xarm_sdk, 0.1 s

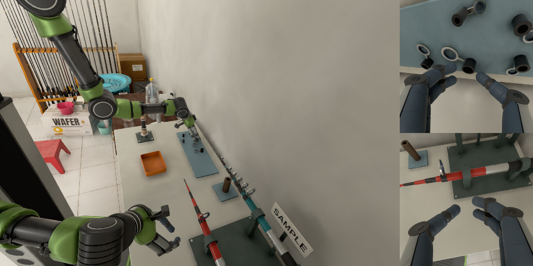R 483 -180 176, 61 16 -78, 29 -96 3, 19, tips 0 -18 145, 12 18 147, -12 18 147. L 559 439 39, 47 -15 -87, -7 98 -21, 31, tips 0 24 145, 12 -24 147, -12 -23 147. Base. Camera 512 -446 747, 5 79 -61, 100 0 9
right.set_servo_cartesian([482.8, -180.2, 176.4, 178.0, -38.9, 17.8])
right.set_gripper_position(127)
right.move_thumb(0.0, -18.4, 145.2)
right.move_index(11.5, 17.5, 146.7)
right.move_middle(-11.5, 17.6, 146.7)
left.set_servo_cartesian([558.9, 438.8, 39.4, -166.4, 26.9, -169.5])
left.set_gripper_position(206)
left.move_thumb(0.0, 24.4, 145.2)
left.move_index(11.5, -23.7, 146.8)
left.move_middle(-11.5, -22.9, 146.6)
base.move(0.0, 0.0, 0.0)

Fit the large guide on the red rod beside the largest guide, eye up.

right.set_servo_cartesian([482.8, -180.2, 176.4, 178.1, -38.9, 17.8])
right.set_gripper_position(124)
right.move_thumb(0.0, -17.6, 145.1)
right.move_index(11.5, 17.1, 146.6)
right.move_middle(-11.5, 18.2, 146.3)
left.set_servo_cartesian([560.2, 438.8, 30.6, -166.4, 26.9, -169.6])
left.set_gripper_position(110)
left.move_thumb(0.0, 14.4, 145.2)
left.move_index(11.5, -18.7, 146.8)
left.move_middle(-11.5, -18.4, 146.6)
base.move(0.0, -0.2, 0.0)
